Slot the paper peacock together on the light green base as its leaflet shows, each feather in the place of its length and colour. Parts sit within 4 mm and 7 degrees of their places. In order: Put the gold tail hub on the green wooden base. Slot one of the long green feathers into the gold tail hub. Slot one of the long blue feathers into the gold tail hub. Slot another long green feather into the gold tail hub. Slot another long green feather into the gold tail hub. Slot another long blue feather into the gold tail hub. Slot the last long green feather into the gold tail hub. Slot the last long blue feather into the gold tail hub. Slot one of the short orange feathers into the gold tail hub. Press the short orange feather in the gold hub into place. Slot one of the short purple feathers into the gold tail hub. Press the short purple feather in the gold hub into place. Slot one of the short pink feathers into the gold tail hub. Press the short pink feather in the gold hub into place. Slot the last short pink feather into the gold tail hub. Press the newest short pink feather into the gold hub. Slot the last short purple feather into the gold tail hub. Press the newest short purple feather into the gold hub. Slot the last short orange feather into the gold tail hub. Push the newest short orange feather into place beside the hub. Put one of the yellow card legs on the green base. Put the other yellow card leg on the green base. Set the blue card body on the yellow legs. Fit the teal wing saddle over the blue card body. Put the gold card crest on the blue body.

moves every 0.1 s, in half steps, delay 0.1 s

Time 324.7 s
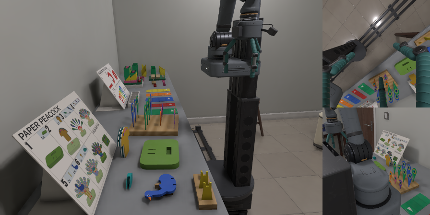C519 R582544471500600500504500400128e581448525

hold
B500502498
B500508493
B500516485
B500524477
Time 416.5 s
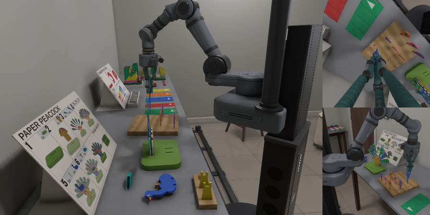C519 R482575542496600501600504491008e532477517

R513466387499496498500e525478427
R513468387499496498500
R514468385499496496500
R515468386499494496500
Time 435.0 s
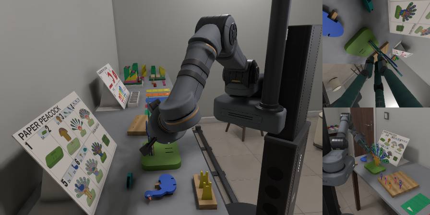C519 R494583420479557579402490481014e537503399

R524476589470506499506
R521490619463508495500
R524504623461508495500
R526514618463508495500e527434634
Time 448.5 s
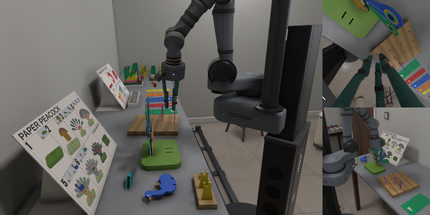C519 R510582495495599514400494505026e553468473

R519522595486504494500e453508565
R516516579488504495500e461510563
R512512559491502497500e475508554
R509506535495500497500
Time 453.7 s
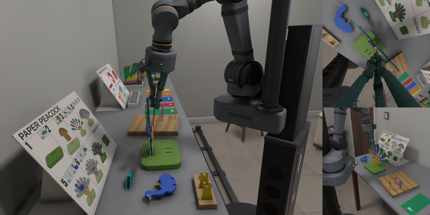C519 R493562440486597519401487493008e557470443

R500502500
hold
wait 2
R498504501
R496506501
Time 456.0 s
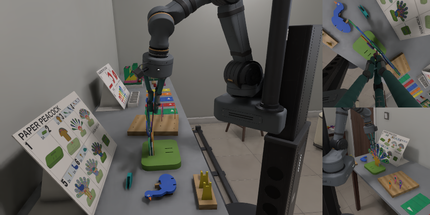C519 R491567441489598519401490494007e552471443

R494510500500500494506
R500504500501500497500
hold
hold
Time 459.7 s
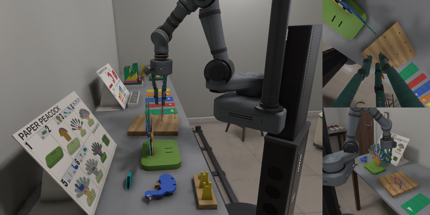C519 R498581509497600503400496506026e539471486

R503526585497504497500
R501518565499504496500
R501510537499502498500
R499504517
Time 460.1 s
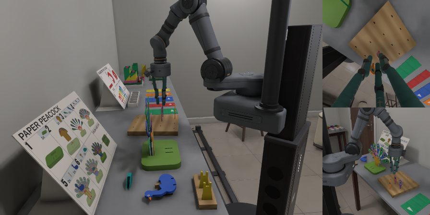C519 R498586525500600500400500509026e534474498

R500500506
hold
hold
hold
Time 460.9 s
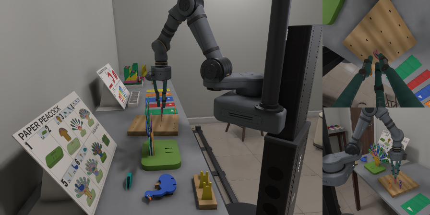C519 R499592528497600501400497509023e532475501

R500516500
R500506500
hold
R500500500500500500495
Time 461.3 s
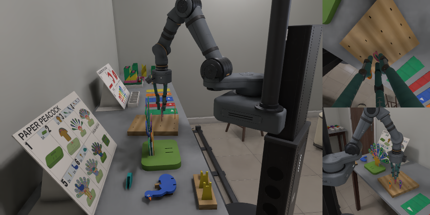C519 R499595528497600501400497509023e530477502

hold
hold
hold
R500498500500500500489
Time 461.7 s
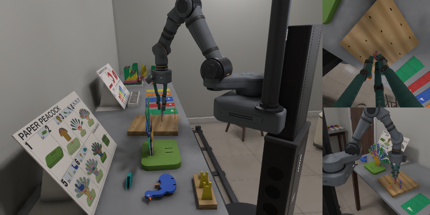C519 R499595528497600501400497509018e530477502

hold
R500500500
hold
hold
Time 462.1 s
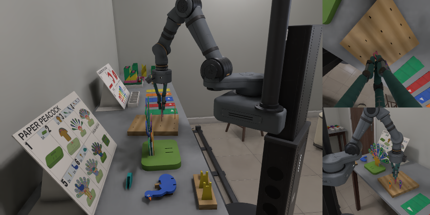C519 R499595528497600501400497509008e531477502

R500500500500500500497
hold
hold
R500476500
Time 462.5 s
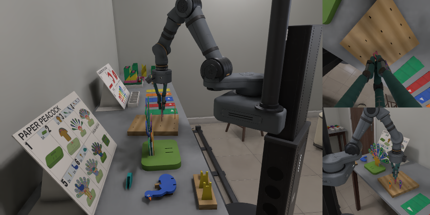C519 R499595528497600501400497509008e531477502

R500452494
R498440459496498501500
R496442421492496502500
R495446397491496505500
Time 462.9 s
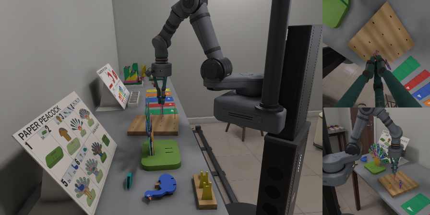C519 R498585522496600499400496508008e536473497

R494446387491494505500
R495448384489494504500
R493450385489494504500
R493450383489494504500
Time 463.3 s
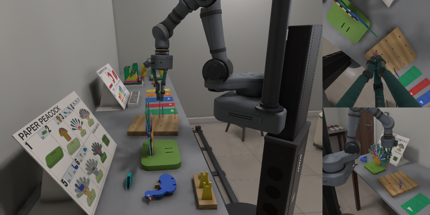C519 R497573498492599493400493504008e546469482

R495448382489494505500e541496445
R495448384487494506500e539498450
R494450387489494505500
R490464400490496503500
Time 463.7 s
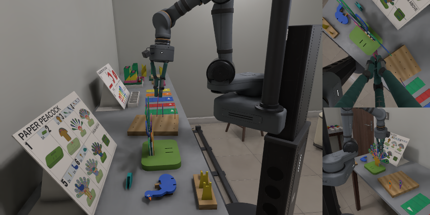C519 R496561473489598485401489501008e556468470

R488480416490496503500
R486506443
R487524471
R491524490
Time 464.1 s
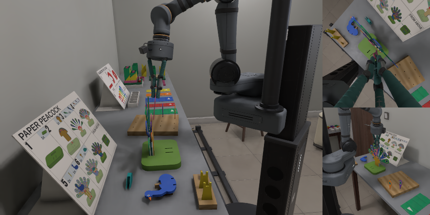C519 R494559457487597481401487499008e559468465

R495516497
R500510500
R502506499
R499504498
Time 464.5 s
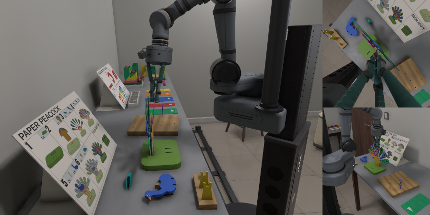C519 R493563456487597480401487499008e556468464

hold
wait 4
R501500502
hold
hold
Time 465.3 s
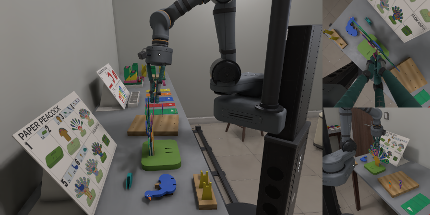C519 R493563456487597480401487499008e556468464

hold
R498502501
R496506501
R496506501
R496506501
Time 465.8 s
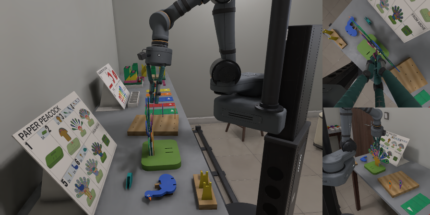C519 R492564456487597480401487499008e556468464

R498506501
R498504501
R497504499
R499504498
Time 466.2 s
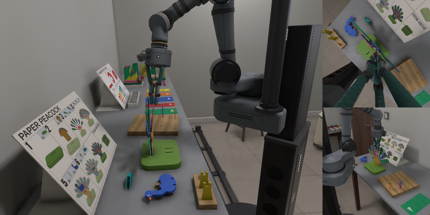C519 R492565457487597480401487499008e555468465

R501504497
R500504500
R500506500
R500506500498500501500
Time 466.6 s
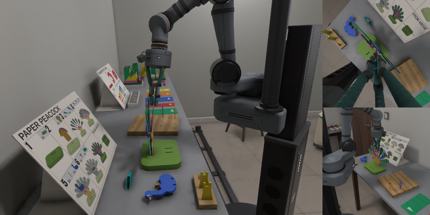C519 R492566456487597480401487499008e554468464

R499502498
hold
R500500500
hold
hold
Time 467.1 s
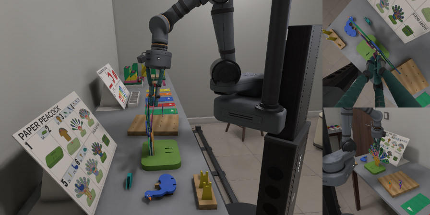C519 R492566456487597479401486499008e554468465

hold
R494504500501496491500
R487510498502494485500
R485512498500496487500
R493508498500498494506
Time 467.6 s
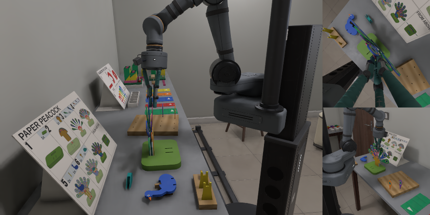C519 R490568456494598480400494496007e548469465

R499502498
R502500499500500500500
hold
R498500501
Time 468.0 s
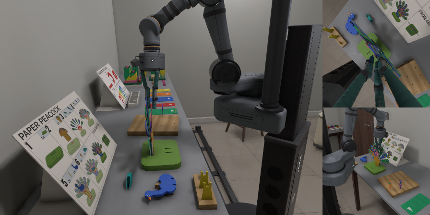C519 R489569456496598480400495496014e545470466

R501490502501502502500
R501482504502502506500
R505480503501502510500
R510486505500502513500
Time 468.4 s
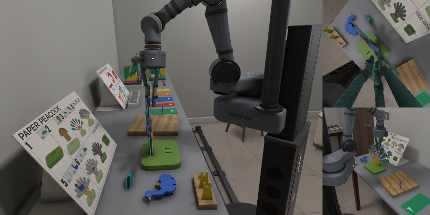C519 R490566456493598481400492497014e547469465

R518496517500502513500
R525504528500502513500
R517510516
R501512496
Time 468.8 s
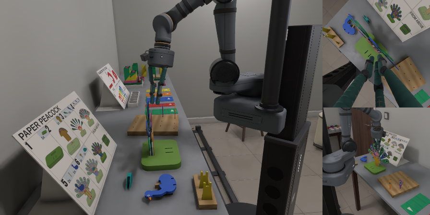C519 R494566460483597480402483498014e557468465

R493514483
R493514483
R495514485
R496512489
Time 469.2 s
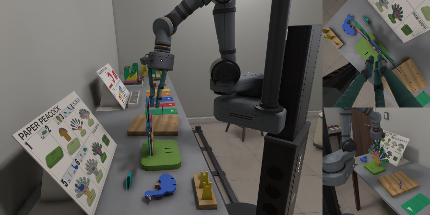C519 R493568457484597481401483498014e556468465

R497508490
R498502494
R501500496
hold
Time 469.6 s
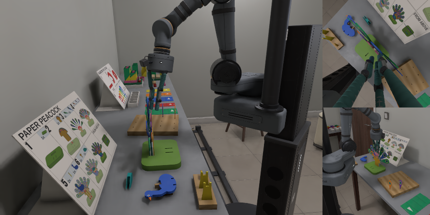C519 R492570456484597480401483498014e555468464

hold
hold
R512484511
R524472528502502499510
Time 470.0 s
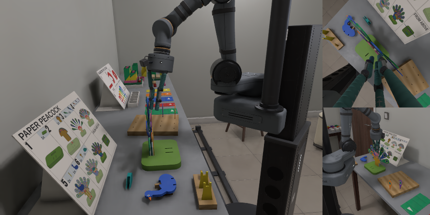C519 R493569455484597480401483498014e555468464

R521488567503504497500
R513516601504504492512
R504532618505504490500
R505532622508504491500
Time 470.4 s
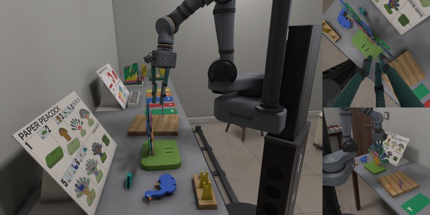C519 R496569472486598483401486500026e557468468

R509530621508504493500
R509530621510506493500
R505530622510506493500
R503530623508506493500
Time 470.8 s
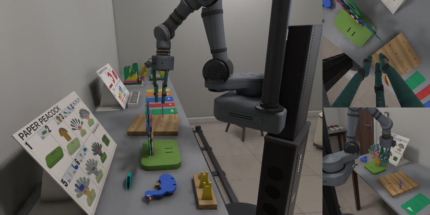C519 R498576499492599489400492503026e547469481

R507530622508504493500
R507530622511504495500
R505528616511506495500
R506526605509506495500
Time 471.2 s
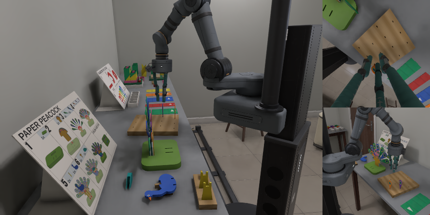C519 R499582525496600495400497507026e538472497

R504522587507504496500
R502516566505502496500
R500508540506500498500
R501504516
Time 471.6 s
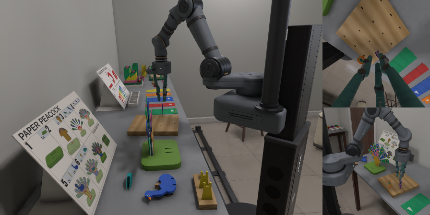C519 R500587543500600498400500509026e533477510

R499500504
R501500502
hold
hold
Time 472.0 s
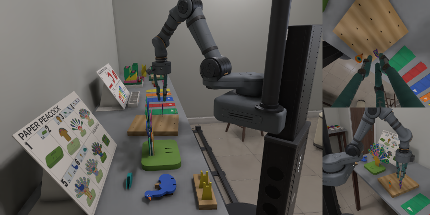C519 R500587544500600500400500509026e533477511

hold
R500518500501502502497
R502536499502502506496
R501538497
R501530497
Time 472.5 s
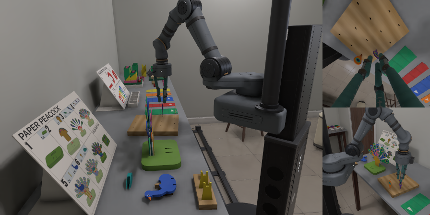C519 R500592544498600501400498510022e532478513

R500518500
hold
hold
R500500500500500500496
